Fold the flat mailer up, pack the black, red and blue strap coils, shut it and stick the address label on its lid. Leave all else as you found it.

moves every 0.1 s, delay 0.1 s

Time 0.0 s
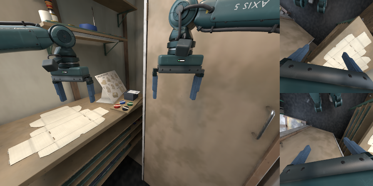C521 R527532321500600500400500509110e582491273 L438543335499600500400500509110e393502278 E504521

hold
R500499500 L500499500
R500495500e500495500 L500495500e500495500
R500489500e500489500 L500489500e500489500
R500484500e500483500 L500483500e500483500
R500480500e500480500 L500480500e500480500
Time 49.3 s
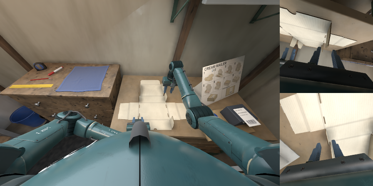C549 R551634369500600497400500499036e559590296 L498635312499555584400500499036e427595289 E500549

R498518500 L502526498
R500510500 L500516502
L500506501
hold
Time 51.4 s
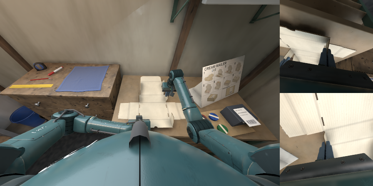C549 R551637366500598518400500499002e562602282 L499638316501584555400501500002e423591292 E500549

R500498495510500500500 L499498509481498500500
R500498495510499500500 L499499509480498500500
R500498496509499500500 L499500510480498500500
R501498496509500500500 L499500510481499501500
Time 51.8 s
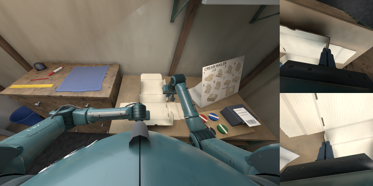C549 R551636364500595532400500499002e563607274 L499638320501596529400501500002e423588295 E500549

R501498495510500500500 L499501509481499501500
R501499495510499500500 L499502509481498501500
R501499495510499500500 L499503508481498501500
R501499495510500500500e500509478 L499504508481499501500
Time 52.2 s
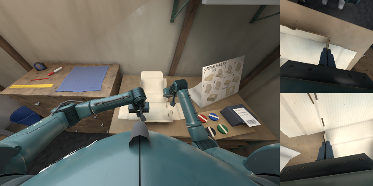C549 R551636362499589545400500499002e565611266 L499638324501600502400501500002e428586298 E500549

R501499495510500500500 L499504508481499501500
R500499496510500500500 L499505507482499501532
L500504504489500501500
R500500499
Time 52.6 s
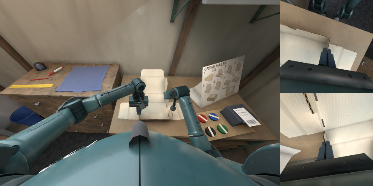C549 R551635360499583556400499499002e565614258 L499639327501597475400501499011e435585300 E500549

hold
hold
hold
L499500503
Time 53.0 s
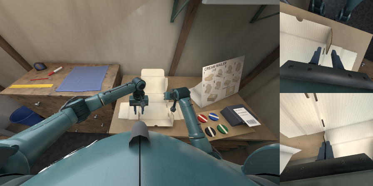C549 R551635360499582557400499499002e565614258 L499639327500597474400500499034e435584300 E500549

L499498515504500500500e501492505
L499496529508500500500e503488509
L499494542511500500500e508485511
L499495549512500500500
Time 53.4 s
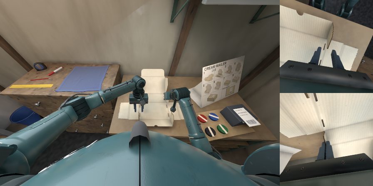C549 R551635360499583556400499499002e565614258 L499638335500598481400500499034e437580303 E500549

L499495553511500500500
L499498549508500500500
L499498540505500500500
L499499528503500500491
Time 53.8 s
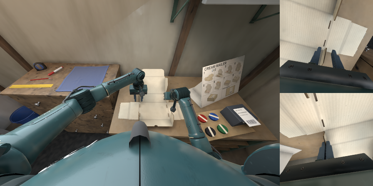C549 R551635360499583556400499499002e565614258 L499636356500600494400500499034e446574307 E500549

L499500515502500500500
L500502506
L500502501501500500491
hold
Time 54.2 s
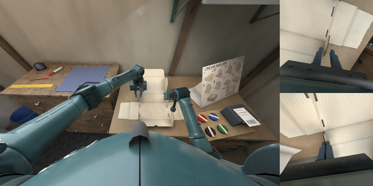C549 R551635360499583556400499499002e565614258 L499637362500600496400500499021e449572307 E500549

L500500499500500500493
hold
L500500500500500500496
hold
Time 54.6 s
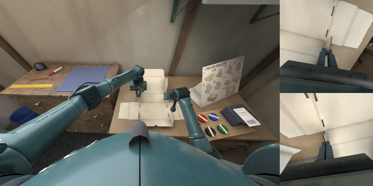C549 R550635360499583556400499499002e565614258 L499636362501600497400501500006e449572307 E500549

L497501501500499501497
hold
R503500500501501498500
hold
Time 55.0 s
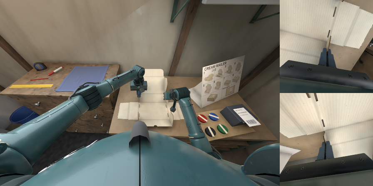C549 R550635360498583556400498498002e565614258 L499637362501600497400501500002e449572307 E500549

hold
R503500500501501499532
hold
hold
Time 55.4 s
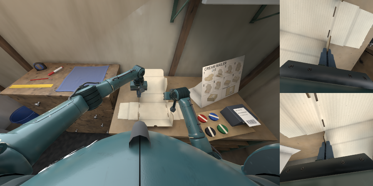C549 R551635360498582557400499499008e565614258 L499637362500600496400500500002e449572307 E500549

R500500501501500499500
hold
R500500500
R500500497
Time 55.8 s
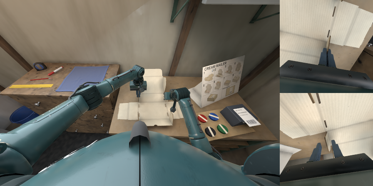C549 R551635360499582557400500499034e565614257 L498637362500600496400500499002e450572307 E500549

R500499485501500500500
R500499471502500500500
R501499457502500500500
R501498451502501500500
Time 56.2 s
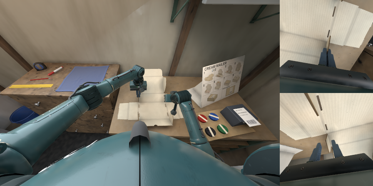C549 R550635351499581559400500499034e566616246 L499637362500600496400500499002e450572307 E500549

R501498452502501500500
R500501459503500500500
R500515470508500500500
R500529482512500500500 L500500500502500500500
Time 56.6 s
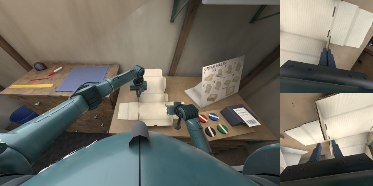C549 R551635333499578563400500499034e568615225 L499637362500600496400500499002e450572307 E500549

R500533491510500500500 L500499497509500500500
R500528498 L500499493516500501500
R500515506 L500500490520500501500
R500503512 L500500490520500501500
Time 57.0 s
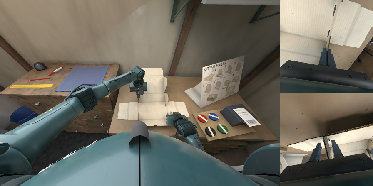C549 R551648330499571571400500499034e568614218 L499636360500599511400500499002e439577305 E500549

R500494520 L500501490520501500500e473509492
R499491525 L500501490520501501500e478508492
R499493529 L500502489520500501500e483509492
R499498530 L501503489520501501500
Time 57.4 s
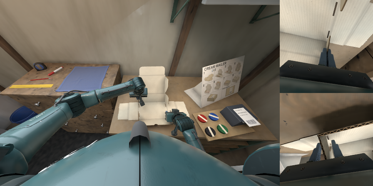C549 R550645338499571571400500499034e567616228 L499636356500592539400500499002e429581302 E500549

R499503529 L501504490520501501500
R499508525 L502505490520501501500
R500511520 L502505490520501501500
R500511515500500500491 L501505491519502501500
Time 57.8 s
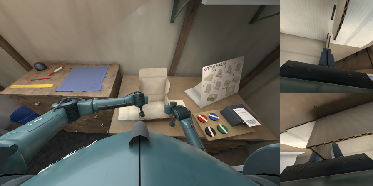C549 R550644350499571571400500499034e566616239 L499637351499576565400501498002e426586298 E500549

R501510509 L501506491519502502500
R501508503501500500491 L501506492518501502500e502511491
R501507500501500500491 L501504495512501501500e503506496
R501507499501500499491
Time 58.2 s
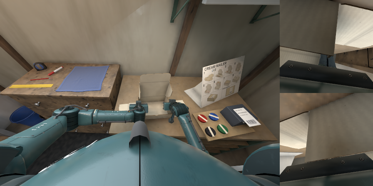C549 R550645354499571570400499499017e566616241 L498639347499557582400500498002e426590294 E500549

R500507499501500499493
R500507498501500500495
hold
R502507498501501499497
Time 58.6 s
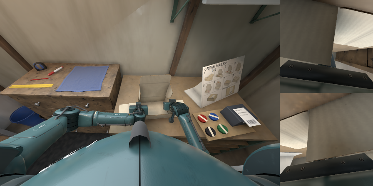C549 R550645354498571570400499498007e567616242 L499639347499556583400501499002e426590294 E500549

hold
hold
R504507500502503499497
hold
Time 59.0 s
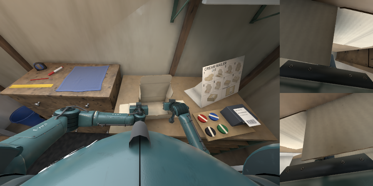C549 R549645353497572569400499496003e567616242 L499639347500556583400501500002e426590294 E500549

R504507500502503499513
hold
hold
hold
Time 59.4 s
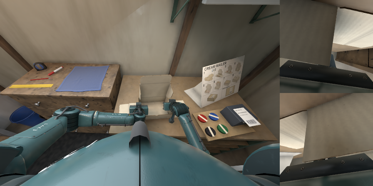C549 R550645354498572570400500498016e566616242 L499639347500556583400501500002e426590294 E500549

R501506499501501500500
R499506501501499500500
R498506504501496500500
R497506506501495500500
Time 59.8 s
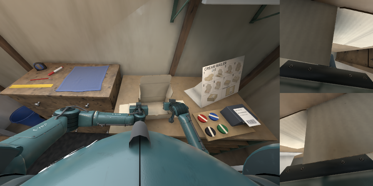C549 R550645354498571570400500497016e567616243 L499639347500556583400501500002e426590294 E500549

R497505506501495501493
R497503504501496501500
R499503502501498500500
R500503501501499500497
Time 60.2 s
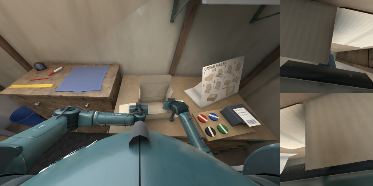C549 R548646356493571570400500491008e569616244 L499639347500556583400500500002e425590294 E500549

hold
R499503500500500500497
hold
hold
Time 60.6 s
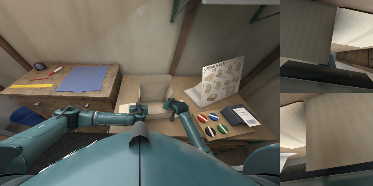C549 R549646357494571570400500491003e569616245 L499639347500556583400500500002e425590294 E500549

R500503499
hold
hold
L501501501501500500528
hold
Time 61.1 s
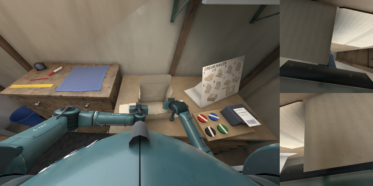C549 R549646357494571570400500491002e569616245 L499639347500556583400501500004e426590294 E500549

L500501501
hold
hold
L500500500
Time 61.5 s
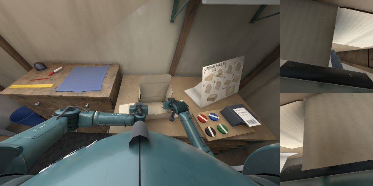C549 R549646357494571570400500491002e569616245 L499639347500555583400501500030e426590294 E500549

R500503499 L500495493
R500502497501501501500 L501487481
R501501495501503500500 L501478467499499500500
R502501492501504500500 L500471456498499500500e495501497
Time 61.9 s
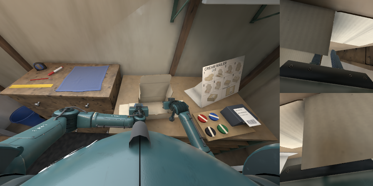C549 R549646356495572570400500492002e568616244 L499634340500555583400501499030e424591292 E500549

R503502492501505500500 L493473459494498499491e491499497
R503502492501505500500 L484483475489496497500e484497497
R501503493501504500500 L477494491485494495500e478495496
R501504495 L474498498483493495491
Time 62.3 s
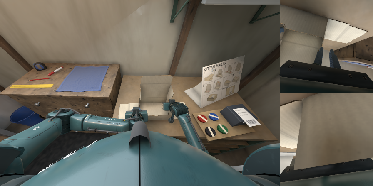C549 R550646353499571570400500499002e566616241 L493627328498567574400504494021e418590291 E500549

R500504497 L475499501483494495500
R500504498501501500500 L475500501483494495495
R500504498 L475501502484494494500
L473502503484494494497
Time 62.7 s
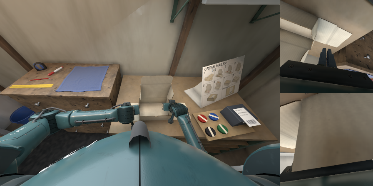C549 R550646353500572570400500500002e565616241 L482627329498583556402509484005e408587289 E500549

L468508508484493495500e475488493
L461518514485493496500e473487490
L457526520488494497500
L458532521491495497500
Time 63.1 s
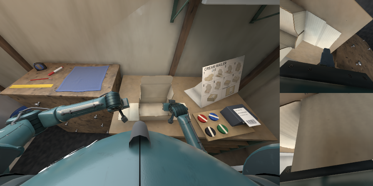C549 R550646353500571570400500500002e565616241 L467634334499593537404510474000e397582284 E500549

L468532517494497498500
L482529508497498499500
L493521502
L499510500500500501500
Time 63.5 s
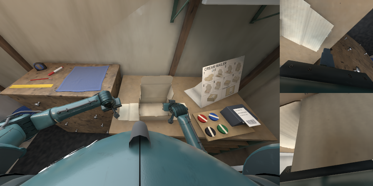C549 R550646353500571570400500500002e565616241 L458645339500595531405510470000e394583281 E500549

hold
hold
hold
R500504499501500501500 L503505497500500496500
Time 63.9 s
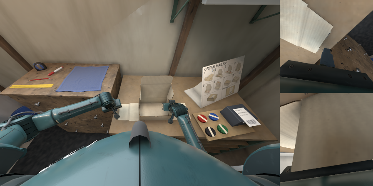C549 R550646353500571570400500500002e565616241 L458646339500595531405509470000e395584281 E500549

R501504499501500502500 L506509494500500492500
R501503499501500503500 L505511495500500490500
R501503499501500503500 L505509499500500491500
L508506501500500494500
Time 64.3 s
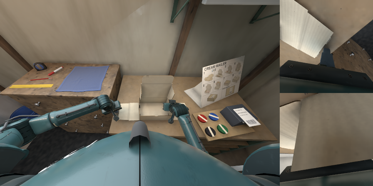C549 R550646353498572570400497500002e566616241 L460650337511594531407521470000e393585277 E500549

L510502500
hold
L506499500
R498504499
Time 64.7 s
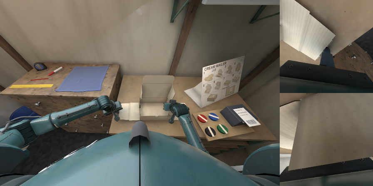C549 R550646353498572570400497500002e566616241 L462650337513594531407522469000e394586278 E500549

hold
L504498500500500498500
L505492500500500493500
L508484501501500486500e486491493
L513477501501500482500
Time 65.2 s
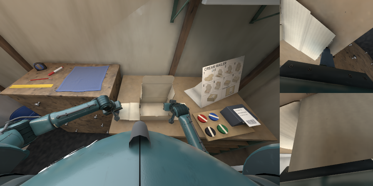C549 R550646353498572570400497500002e566616240 L462648337518593531409528469000e391584276 E500549

R497504499501499499500 L519472502501500481500
R497504499501499499500 L525469501501500481500
R497504499501499500500 L529468501501500480540
R497504499501499500500 L531472500501501481540
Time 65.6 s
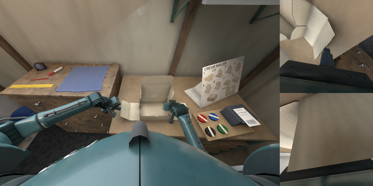C549 R551646353500572570400500501002e565616241 L470636337542585532419551470000e387582273 E500549

L530477499502502483540
L530485497505506487540
L529492497507509493538
L527498496508511499500
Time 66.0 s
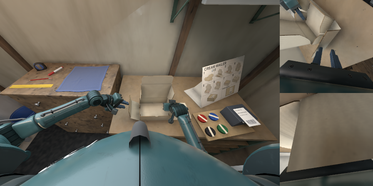C549 R550646353500572570400500500002e565616241 L482628336561573532431568477035e388584273 E500549

L524501496508510502500
L522504497508509504500
L521505499507509504500
L519506500504506505500
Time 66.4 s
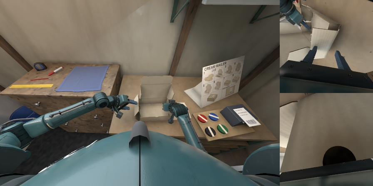C549 R550646353500572570400500500002e565616241 L492628335564570532427568495060e394587277 E500549

L518508499501502506500
L519511499500500508500e520506515
L517512501499500511500e523505517
L512515501499500514500e524504517
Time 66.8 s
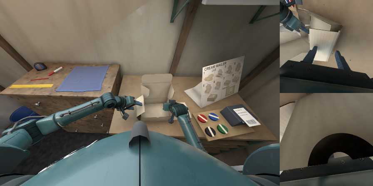C549 R550646353500572570400500500002e565616241 L499630335559574532421562500060e401589282 E500549

L507517500500500516491
L503516501502499517500
L500515502504498517500
L497515504506497518491
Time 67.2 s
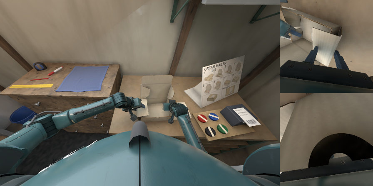C549 R550646353500572570400500500002e565616241 L502635335541584534410544500052e410590287 E500549

L494518506506496519500
L491522509507496520491
L488526514508496521500
L486530516507497522491
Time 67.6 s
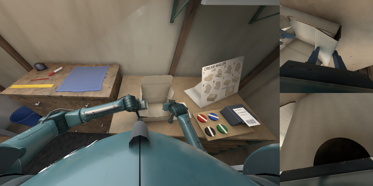C548 R550646353500572570400500500002e565617241 L502638337520587546403523500040e419592291 E500549

L492519516508498519500
L496508511508499513491
L497505506507499506500
L497502503504499502491
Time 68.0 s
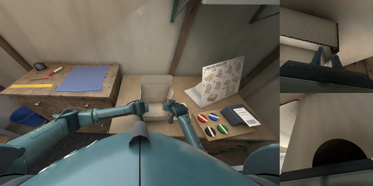C549 R550646353500571570400500500002e565616241 L500645342500583555400501499025e426593292 E500549

hold
L498499501500500501492e499496503
L498498501
L498498500500500501495
